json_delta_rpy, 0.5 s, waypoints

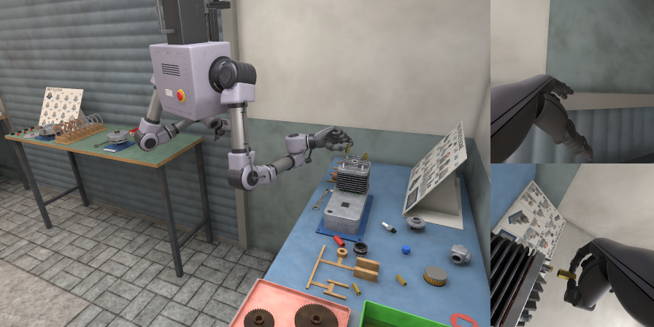R 371 -472 237, -10 -99 1, 96 -10 28, 2, tips 15 33 108, 22 55 109, 5 45 63, -12 43 56, -28 41 51. L 344 282 110, 24 63 -74, -96 26 -8, 96, tips 15 12 123, 26 -105 124, 5 -106 125, -16 -106 122, -40 -102 103. Base. Camera -673 -1062 707, 59 69 -42, 74 -67 -6

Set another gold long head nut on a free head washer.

{"right": {"position": {"x": 1.0, "y": -0.6, "z": -7.0}, "rotation": {"roll": 0.0, "pitch": -0.7, "yaw": 0.0}, "grip": 0.00, "thumb": {"thumb_x": 2.3, "thumb_y": 9.1, "thumb_z": -4.0}, "index": {"index_x": -1.0, "index_y": -7.0, "index_z": -3.1}, "middle": {"middle_x": 0.0, "middle_y": -0.2, "middle_z": 0.5}, "ring": {"ring_x": 0.1, "ring_y": 0.1, "ring_z": 0.0}, "little": {"little_x": 0.2, "little_y": 0.1, "little_z": 0.0}}, "left": {"position": {"x": -0.1, "y": 0.0, "z": 0.0}}}
